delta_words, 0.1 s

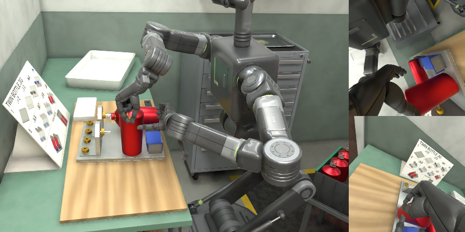R -121 549 1015, 9 100 -2, -98 9 16, 0, tips 15 40 124, 16 54 125, 6 44 71, -10 41 63, -21 40 56. L -56 590 1085, -82 32 48, -52 -4 -85, 96, tips 15 12 123, 21 -105 124, 4 -107 126, -12 -107 122, -28 -104 102. Base. Camera 762, 2 46 89, 100 -5 0

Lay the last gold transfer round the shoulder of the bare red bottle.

R right 0 open 1t500501500i499500500m500500500r500500500l500500500 L left 12 down 14 near 6 tipaway 1 ccw 2 tipleft 1t500500500i500499500m500501500r500501500l500500500 B500500500
